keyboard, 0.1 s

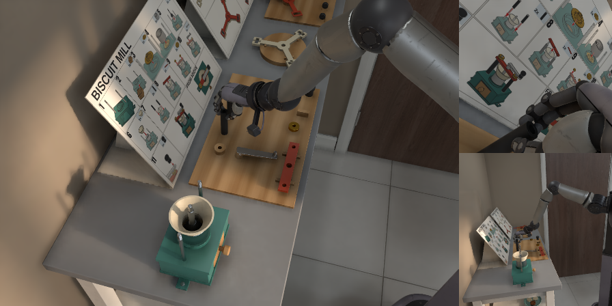R -16 810 750, -25 95 18, -77 -31 56, 10, tips 13 27 104, 20 50 105, 5 49 105, -8 34 53. Base. Camera 893, 0 79 61, 100 1 0

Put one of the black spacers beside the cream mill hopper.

> x10 index -1 -1 -1 middle -1 -2 -1 ring 0 0 -1
